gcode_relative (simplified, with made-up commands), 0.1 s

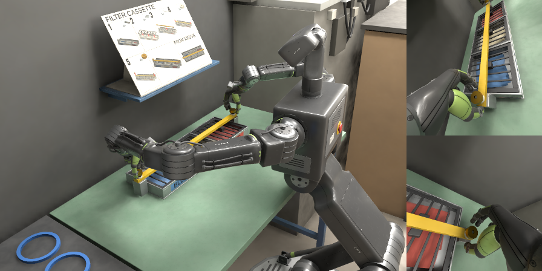R 476 -317 100, 1 0 -100, 93 -38 1, 46, tips 15 16 124, 24 77 126, 6 77 126, -10 40 66, -22 39 59. L 547 301 100, -1 1 -100, -40 92 1, 46, tips 15 -16 125, 23 -77 126, 6 -77 126, -10 -40 66, -21 -39 59. Base. Camera -327 1231 915, 47 -74 -48, -86 -51 -5

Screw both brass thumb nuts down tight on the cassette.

T1 G91 G1 X0.0 Y0.0 Z0.0 A0.0 B0.1 C3.8 S46.2
T2 G91 G1 X0.4 Y-0.4 Z-0.4 A0.2 B-0.3 C3.8 S46.2
